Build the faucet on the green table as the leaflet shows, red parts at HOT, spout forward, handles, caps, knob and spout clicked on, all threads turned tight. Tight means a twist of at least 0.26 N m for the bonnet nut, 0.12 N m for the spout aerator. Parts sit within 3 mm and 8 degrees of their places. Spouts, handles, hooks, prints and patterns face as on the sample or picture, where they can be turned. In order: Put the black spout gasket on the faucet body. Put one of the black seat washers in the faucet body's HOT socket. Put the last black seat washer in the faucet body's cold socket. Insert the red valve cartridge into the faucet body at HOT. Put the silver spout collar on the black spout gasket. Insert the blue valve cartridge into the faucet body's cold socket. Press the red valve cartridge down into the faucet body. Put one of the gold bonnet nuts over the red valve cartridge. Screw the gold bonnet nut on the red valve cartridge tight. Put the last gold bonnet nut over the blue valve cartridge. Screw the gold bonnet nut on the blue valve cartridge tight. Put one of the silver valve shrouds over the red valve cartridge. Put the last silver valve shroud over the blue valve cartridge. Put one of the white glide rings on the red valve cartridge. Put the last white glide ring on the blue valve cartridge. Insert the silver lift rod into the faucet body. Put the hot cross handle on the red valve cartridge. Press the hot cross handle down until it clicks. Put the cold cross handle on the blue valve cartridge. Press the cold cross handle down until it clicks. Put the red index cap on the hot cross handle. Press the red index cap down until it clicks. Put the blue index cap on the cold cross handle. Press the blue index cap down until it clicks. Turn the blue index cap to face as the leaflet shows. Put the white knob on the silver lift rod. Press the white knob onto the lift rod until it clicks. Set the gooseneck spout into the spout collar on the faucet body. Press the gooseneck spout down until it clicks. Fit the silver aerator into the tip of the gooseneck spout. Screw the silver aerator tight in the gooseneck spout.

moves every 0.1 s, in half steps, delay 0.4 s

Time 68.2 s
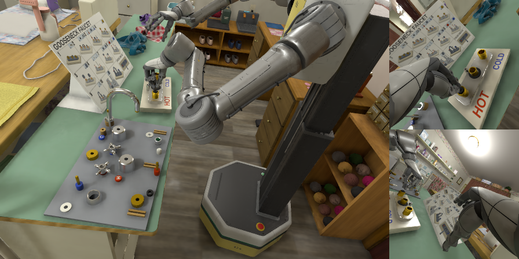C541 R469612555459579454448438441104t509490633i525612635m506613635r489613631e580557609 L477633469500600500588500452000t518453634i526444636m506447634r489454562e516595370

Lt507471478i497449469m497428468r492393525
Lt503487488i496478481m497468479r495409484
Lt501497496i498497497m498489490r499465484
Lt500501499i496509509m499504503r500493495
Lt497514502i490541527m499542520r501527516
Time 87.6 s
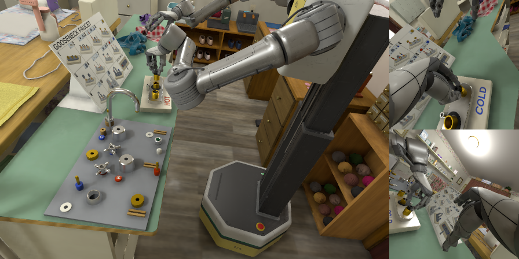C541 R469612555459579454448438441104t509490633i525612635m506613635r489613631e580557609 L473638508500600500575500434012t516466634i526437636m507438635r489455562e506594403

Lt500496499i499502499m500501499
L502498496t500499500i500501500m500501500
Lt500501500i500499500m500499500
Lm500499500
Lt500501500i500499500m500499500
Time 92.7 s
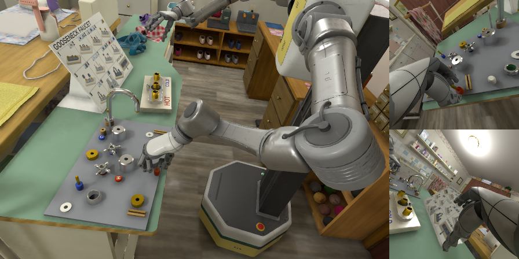C541 R469612555459579454448438441104t509490633i525612635m506613635r489613631e580557609 L489650372500600501597500524031t515473634i525426636m507426635r489457571e565561315

hold
hold
L503498501
L502498503
hold
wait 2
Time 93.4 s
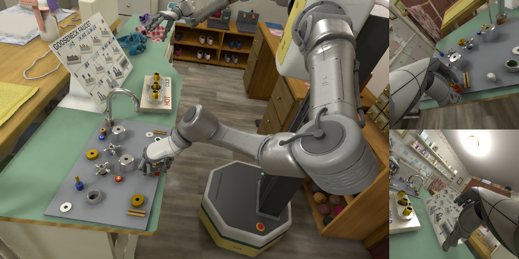C541 R469612555459579454448438441104t509490633i525612635m506613635r489613631e580557609 L489652372500600500597500524031t515473634i525426636m507426635r489457571e566564315

Lt501494500i500505500m500504500
Lt501493500i500507500m500505500
Lt501494500i500507500m500505500
Lt501495500i500507499m500505500
Lt501495500i500507499m500505500
Lt500500499i500502500m500505500
Lm500503500
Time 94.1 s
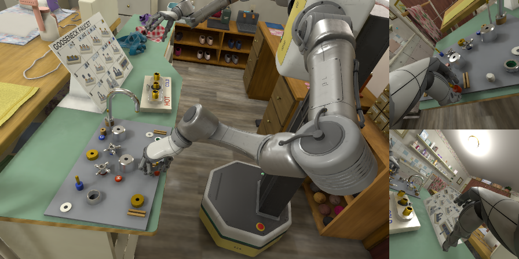C541 R469612555459579454448438441104t509490633i525612635m506613635r489613631e580557609 L489652372500600500597500524020t516467635i525431636m507430635r489457571e565564315

Lt501492498i499503499m500502499
Lt502486497i499505498m500503498r500500497
Lt501487497i499506498
Lt501489497m499505498r500500497
Lt501490498r500500497
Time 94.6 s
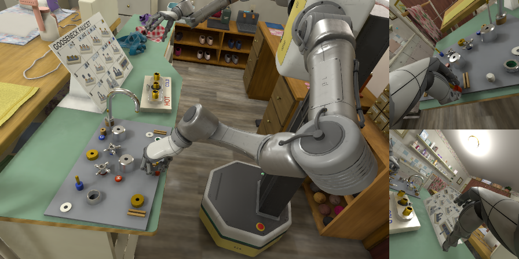C541 R469612555459579454448438441104t509490633i525612635m506613635r489613631e580557609 L489651372500600500597500524015t516467634i526435636m507435636r489457571e565564315

Lt501490498r500500497
Lt501490497r500500497
Lt501490497r500499497
L503486501t501490497r500499497
L502464503t501490497e489468497
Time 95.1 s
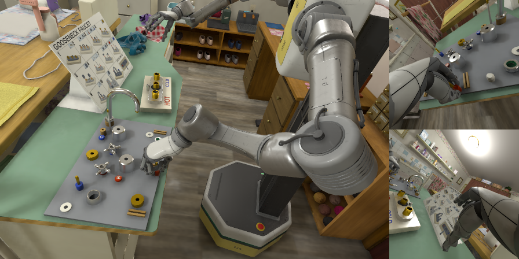C541 R469612555459579454448438441104t509490633i525612635m506613635r489613631e580557609 L489652372500600500597500524012t516464635i526436636m506435636r489457566e565564315

L499448522500504500500t500490497r500499498
L494444554500512500500t500490497
L491446584500518500500t500490497r500499499
L488444606500524500500t500490497r500498499
L488446618500526500500t500489497
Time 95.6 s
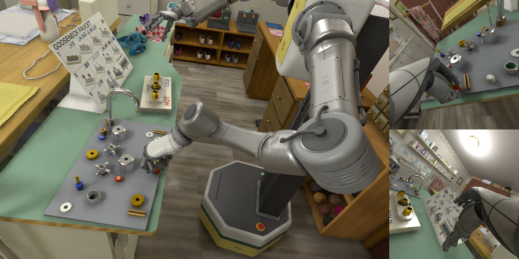C541 R469612555459579454448438441104t509490633i525612635m506613635r489613631e580557609 L489647373500600500597500524012t516464634i526436636m506435636r489456562e564559315

L485448622500528500500t500488496i499507497m500506497e423550547
L486454624500528500500t500486496i499508497e416548555
L485462626500528500500t500485495m500507497e413550565
L486470628502528499500t500485495m500506497
L485478629502528499500t500486495
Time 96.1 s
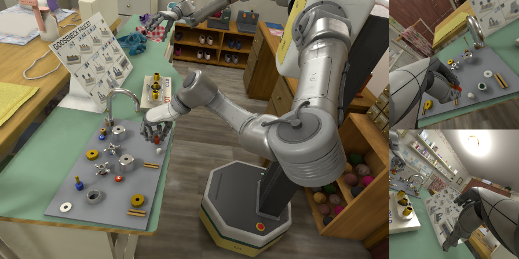C541 R469612555459579454448438441104t509490633i525612635m506613635r489613631e580557609 L486634395500600500600500507012t516464634i526436636m506435636r489453560e554565320

L486486631500528500500t500486496
L486496631501528502500t500487496
L485502626503528501500t500486496e434530598
L486506624503528501500t500486496e441520597
L488514606503524501500t500486496
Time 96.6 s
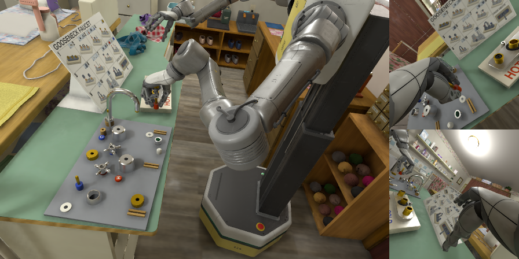C541 R469612555459579454448438441104t509490633i525612635m506613635r489613631e580557609 L481625430500600500598499481012t516464634i526436635m507435635r489453560e531579339

L491526579503518501500t500486496
L495532547503512501500t500486496
L499536514t500486496
L501528497t500486496
L501514495t500488496i498507498m500505498
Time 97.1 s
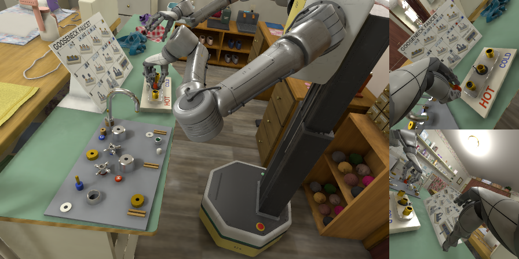C541 R469612555459579454448438441104t509490633i525612635m506613635r489613631e580557609 L477626464500600499590499456012t516464634i526436635m507435635r489453560e514587365

Lt499490497i499506498m500504498
Lt499490497
Lt499490497
Lt499490497
Lt499490497
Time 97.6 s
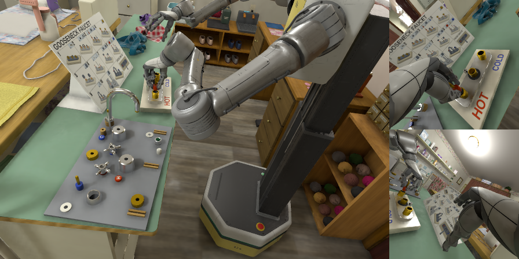C541 R469612555459579454448438441104t509490633i525612635m506613635r489613631e580557609 L476634470500600500588500452012t516464634i526436635m507435635r489453560e514592370

Lt499490497
Lt499490497m500504499
L502500496t499490497
Lt499490497
Lt499490497
Lt499490497
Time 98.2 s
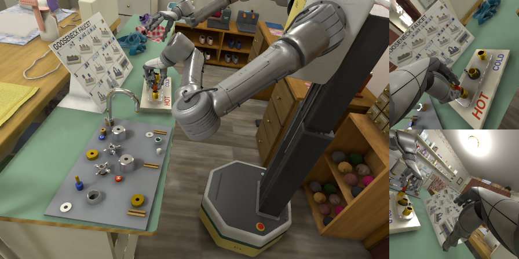C541 R469612555459579454448438441104t509490633i525612635m506613635r489613631e580557609 L476634470500600500588500452012t516464634i526437635m507435635r489453560e514592369

Lt499490497
Lt499490497
L501500497t499490497
L502502496t499490497
L503504498t499490497
L502504499t499490497
L502504499t499490497
L501504497t499490497
L501506497t499490497
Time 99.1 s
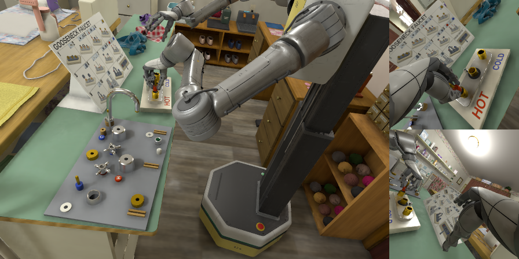C541 R469612555459579454448438441104t509490633i525612635m506613635r489613631e580557609 L476634469500600500588500452012t516464634i526437635m507435635r489453560e515592369

L502506499t499490497
L503506498t499490497m500505498
L502510496t500489497i498506498
L502510496t500487497i498507498m500506498
Lt500486496i498508498
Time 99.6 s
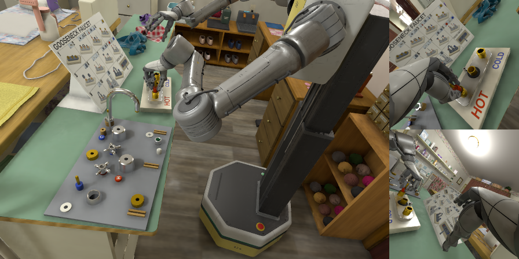C541 R469612555459579454448438441104t509490633i525612635m506613635r489613631e580557609 L476636469500600500588500452012t516464634i526437635m507435635r489453560e515593369

Lt500486495m499507497
Lt500486495
Lt500485495i498508497
Lt501476491i497513495m500511495r500501501
Lt502468486i497517493m499515493
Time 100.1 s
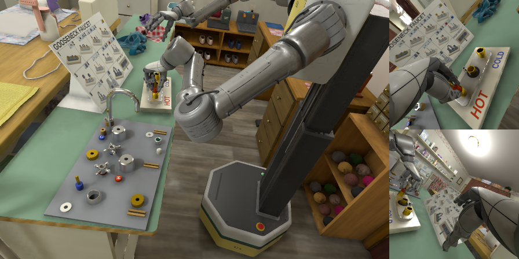C541 R469612555459579454448438441104t509490633i525612635m506613635r489613631e580557609 L476637469500600500588501452012t516463634i526436635m507435635r489453560e516594369

Lt502468486i497517493
Lt502468486
L502506499t502469486r500499499
L502508499t502469486
L501510497t502469486
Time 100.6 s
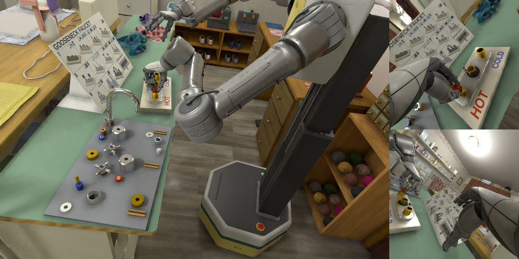C541 R469612555459579454448438441104t509490633i525612635m506613635r489613631e580557609 L476637469500600500588500452010t516463634i526437635m507436634r489454561e516594369

L501512497t502469486
L501514497t502469486
L501516497t502469487i496517493
Lt501469487
Lt504468486i496516494
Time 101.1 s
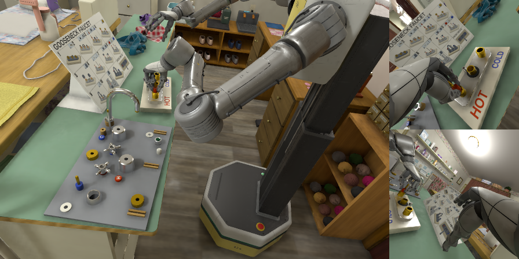C541 R469612555459579454448438441104t509490633i525612635m506613635r489613631e580557609 L477637470500600500588501452009t517462634i526437635m505437634r489453560e516594369

Lt504468486
Lt504468486
Lt504468486
Lt504468486
L502514496501500502500t504468486
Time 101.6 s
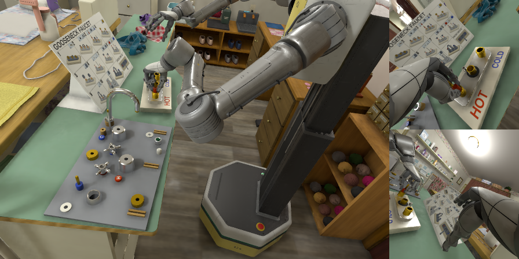C541 R469612555459579454448438441104t509490633i525612635m506613635r489613631e580557609 L477637470500600501588501452009t517462634i526437635m505436634r489453560e516594369

L504514495504500507500t504468486
L506514494506500510500t504468486i497517493
L506512494507500512500t504469486e518516487
L506512494507498512500t503469486i496517493e518514487
L506512494507500512500t503469486e521518488
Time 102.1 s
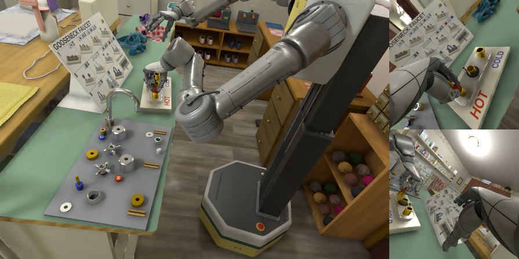C541 R469612555459579454448438441104t509490633i525612635m506613635r489613631e580557609 L477637470499600501588501452009t517462634i526437636m505436634r489453560e516594369

L504512495505500509500t503470487m500516493
L502510496t503470486m500516492
Lt503471487
Lt503471487i496519492m501516492
Lt503474489i496517493m501514493
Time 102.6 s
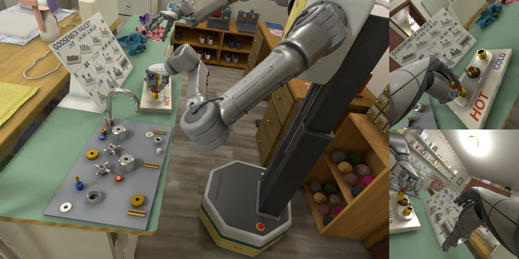C541 R469612555459579454448438441104t509490633i525612635m506613635r489613631e580557609 L477638469488599507587514452009t517461633i527436636m505436635r489453560e520598365

L501506497t501488496i498508497m501507497
L501500497t500500499i499500500m499500500
L501498497t500501500i500499500m499500500
Lm499500500
Lt500499500m500499500
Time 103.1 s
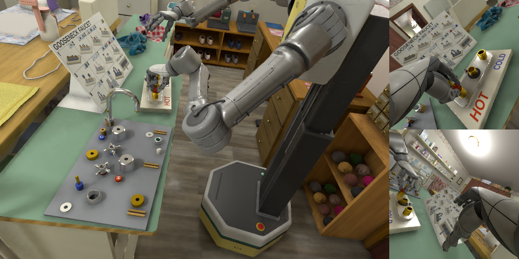C541 R469612555459579454448438441104t509490633i525612635m506613635r489613631e580557609 L477638469486599508587516452009t517460633i527436636m505436635r489453560e521598365

L503498498t500501500i500499500m500498500
L500490500497500495500t499503500i499496500m500495500
L498482501493500488500t499504499i499496499m500495499
L496476500490500483500t500502500m500497500r500501501
L497474502489500481500t500502501i500499500m501500500r500502505
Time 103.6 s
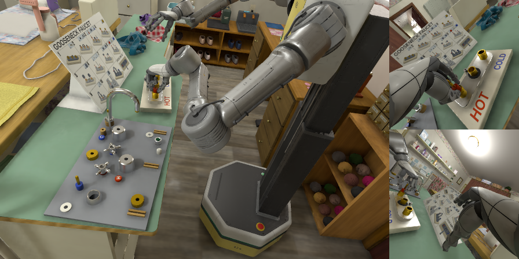C541 R469612555459579454448438441104t509490633i525612635m506613635r489613631e580557609 L477638469487599508587515453013t516463633i527433636m504434635r489453560e521598365

L498480501492500486500t500502501m502501500r500503507
Li500501500m502501500r500502507
Lr500501506
hold
hold
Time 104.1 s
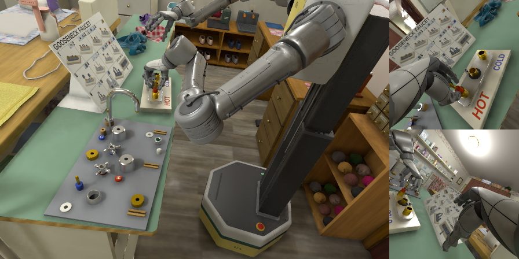C541 R469612555459579454448438441104t509490633i525612635m506613635r489613631e580557609 L477633469498600501588502452022t516467633i526429635m505429635r489454562e515592368

Lr500500501
hold
L500500500
hold
hold
L501500497t500501500i500501500
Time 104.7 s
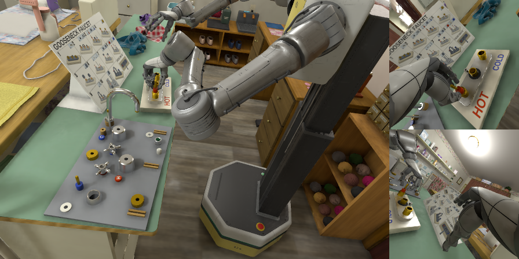C541 R469612555459579454448438441104t509490633i525612635m506613635r489613631e580557609 L477632469500600500588500452022t516468634i526430635m506430635r489456571e514591369

L501502497t500497500i500504500m500504500
L502502499i500505500
Li500505500m500505500
L502498499t500497500i499505500m500505500
Li499505500m500505500
Lt500497501
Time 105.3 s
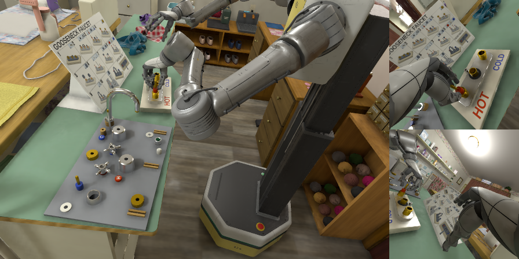C541 R469612555459579454448438441104t509490633i525612635m506613635r489613631e580557609 L476633469500600500588500452021t516468634i526431635m506431635r489456571e514591369

Lt500497501i500502500
Lt500498500
Lt500495498i500502499m500503499r500500499
Lt500498500i501500500m500501500r500500501
L503498498i500499500r500500501
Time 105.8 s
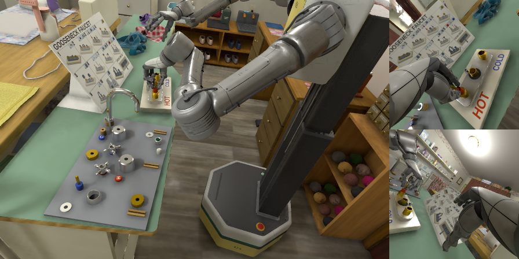C541 R469612555459579454448438441104t509490633i525612635m506613635r489613631e580557609 L476633469500600500588500452008t516463634i525439636m506439635r489456571e514591369

hold
hold
hold
L501502497r500500499
L501506497
L502510499
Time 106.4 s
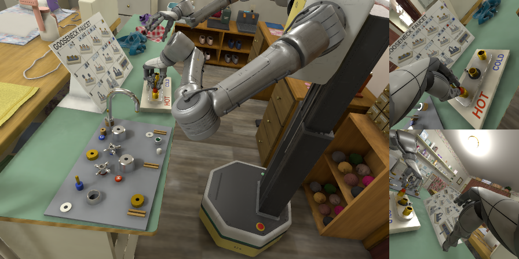C541 R469612555459579454448438441104t509490633i525612635m506613635r489613631e580557609 L476633469500600500588500452004t517460635i525439635m506440635r489456572e514591369

L502514499
L503518498t500499499m500499501
L505520497m501498502
L503522498m501497502
L503524498t500498499m501496503
Lt500496499i500501500m500497502
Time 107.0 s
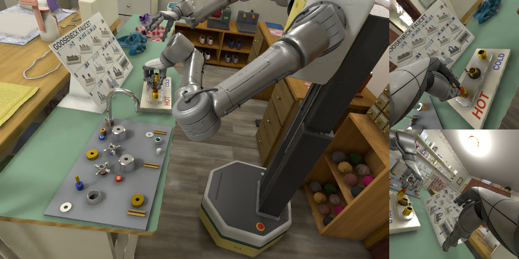C541 R469612555459579454448438441104t509490633i525612635m506613635r489613631e580557609 L476634469500600500588500452004t517461635i525439635m506441634r489456571e514592369

L506524499t501492498i500503499m500499501r500500497
Lt501492498
Lt501493498r500500497
Lt501493498r500500497
L503524498
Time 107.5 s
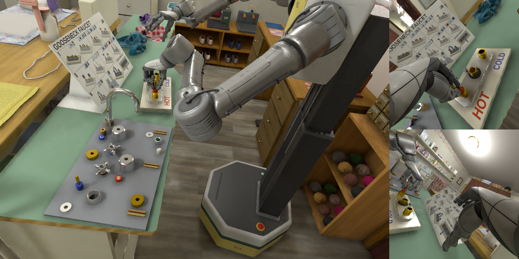C541 R469612555459579454448438441104t509490633i525612635m506613635r489613631e580557609 L476635469499600500588501452003t517461634i525440635m507442633r489456571e515593369

Lt501493498r500500497
hold
Lt501493498r500499497
L503526498
L503530498
L505534497t501492498r500499499
L505534497
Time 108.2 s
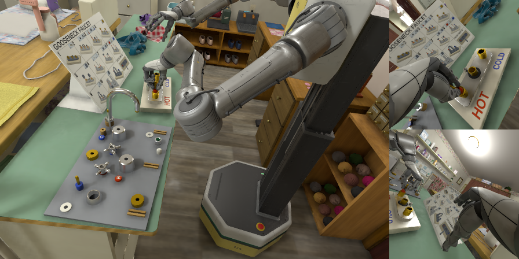C541 R469612555459579454448438441104t509490633i525612635m506613635r489613631e580557609 L476635469500600500588501452003t517460634i526440635m507443632r489456564e515593369

L503534498
L502536499
hold
hold
hold
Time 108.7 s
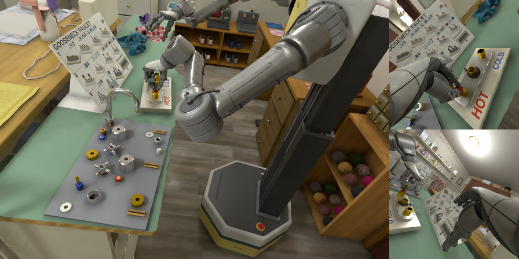C541 R469612555459579454448438441104t509490633i525612635m506613635r489613631e580557609 L476636469499600500588501452002t517461634i526441635m506445631r489455562e515593369

hold
L502536496
L502538496
hold
L502540496
hold
L502540496
L502540496
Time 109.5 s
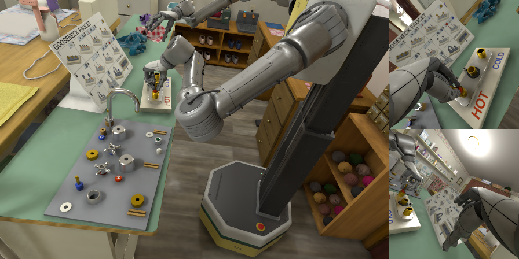C541 R469612555459579454448438441104t509490633i525612635m506613635r489613631e579557609 L476636470499600500588501452002t517461634i526441635m506445631r489455562e515593370

L502542496
hold
hold
hold
L501540497498500497500
L501540497496500493500
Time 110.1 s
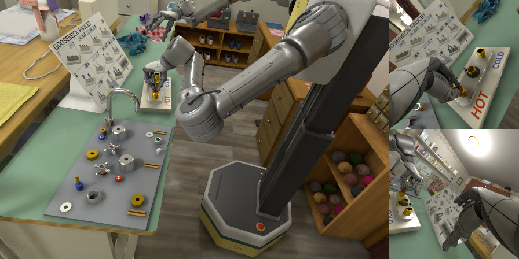C541 R469612555459579454448438441104t509490633i525612635m506613635r489613631e579557609 L476636469499600500588501452002t517461634i526440635m506445630r489455562e515594370

L499540498494500490500
L499540498491498489500
L501540497492498491500
L503540498
hold
L504540495
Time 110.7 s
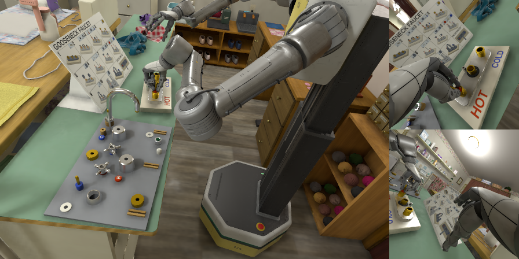C541 R469612555459579454448438441104t509490633i525612635m506613635r489613631e579557609 L476637470504600497587495452003t517462634i526440635m506446630r489455562e513592372

L504540495
L504540495
L504540495
hold
L504542495
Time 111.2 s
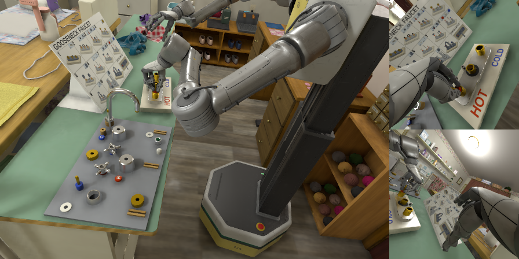C541 R469611555459579454448438441104t509490633i525612635m506613635r489613631e579557609 L476638470506600495587492452003t517462634i526440635m506446630r489455562e512592373

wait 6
L504540495
hold
L504542495
hold
hold
hold
hold
hold
L501512497t500495499i500501500m500498502
L502520496t500499500i500501500m500501500
L503516498t500501500i500500499m500500499
L505508497t500500499i500498500m500498500
L503498498t500501500i500498500m500498500
L503488498t500502500i500498500m500498500
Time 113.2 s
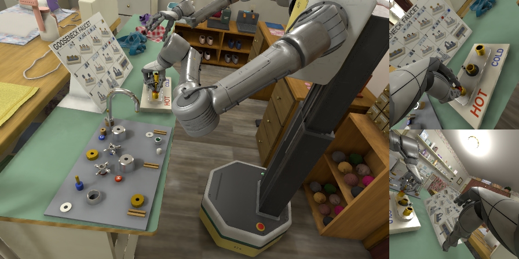C541 R469612555459579454448438441104t509490633i525612635m506613635r489613631e579557609 L476638470507600494587491452003t517462634i526440635m506445631r489455562e512592373

L505474497505500504500m500498500
L507462496507500508500
L506456494506500510500
L505454493506500510500t500499500i500498500m500498501r500501502
L504472495m500496503r500501504
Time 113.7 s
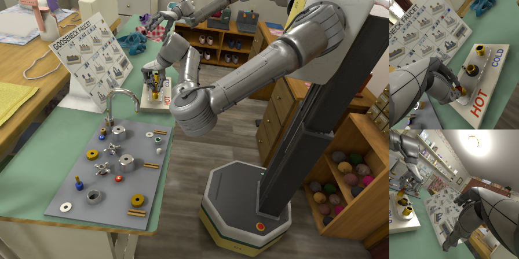C541 R469612555459579454448438441104t509490633i525612635m506613635r489613631e580557609 L476637470507600494587491452007t516465634i526438635m506444630r489455562e512592373

Li500498501m501494504r500501506
Lt500500501i500498501m501495503r500501506
L502500499m500496502r500501505
L502502499t500499500i499502500m500499501
L502514499t501496500i499505500m500503501
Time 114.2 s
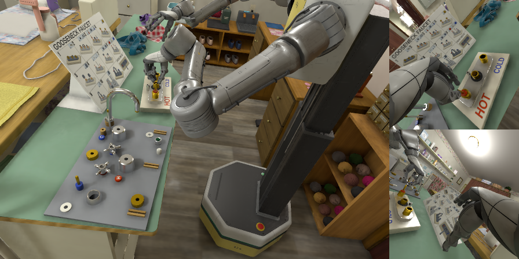C541 R469612555459579454448438441104t509490633i525612635m506613635r489613631e580557609 L477627469500600500588500452010t516464634i526436635m506440632r489456565e513590370

L501530497t501494500i500505500m500504500r500500501
L501534497i500506500m500505500e508512498
L502528499t500500499i500506500m500505500e506508499
L500518500t500501499m500505500
L501510502t501496499i500501499m500500499
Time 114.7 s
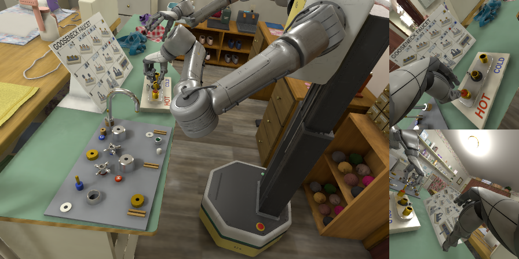C541 R469612555459579454448438441104t509490633i525612635m506613635r489613631e580557609 L477628469500600499588500452010t516463634i525437636m507437635r489457571e513590370

Lt501490498i499502498m500501498r500500498
L502502499t501487497i499503498m500502498r500500497
Lt501490497i499502499r500500497
Lt500491497i500502499m499504498r500500497
Lt500490497i499503499m499505498r500500497
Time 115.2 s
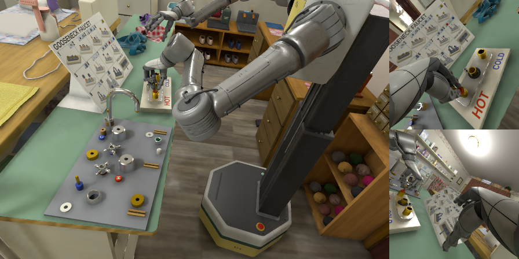C541 R469612555459579454448438441104t509490633i525612635m506613635r489613631e580557609 L476634469500600499588500452002t516462634i525444635m507443635r489457571e515593370

Lt500489497r500500497
Lt501487496i499504499m500505498r500500497
L501506497t500487496r500499497
L499512498t500488496r500499497
L499516498t500488496i500502499
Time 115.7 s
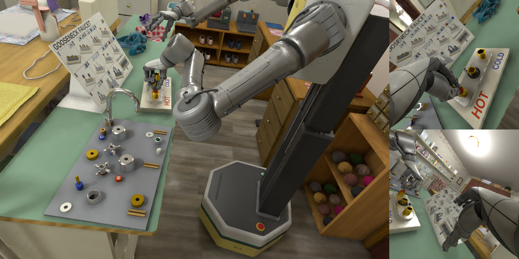C541 R469612555459579454448438441104t509490633i525612635m506613635r489613631e580557609 L476635470500600499588500452000t517458634i525446634m506443634r489457566e515593370

L499520498t500488495r500499498
L499520498t501487495
L500520500t501487495m500502499r500498499
L500526500t501487495
L501530497t501487495
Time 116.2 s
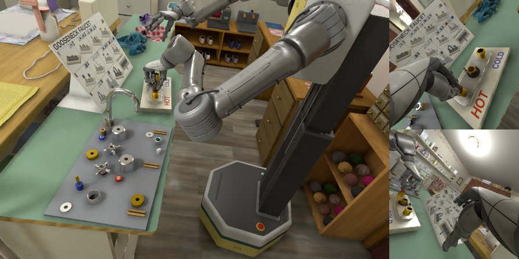C541 R469612555459579454448438441104t509490633i525612635m506613635r489613631e580557609 L477636469500600499588500452000t517457634i525449633m506444633r489456562e515593370

L501532497t501486496
L501534497499500498500t501486496
Lt501486496i500499501
Lt501486495
L500534496t501486495
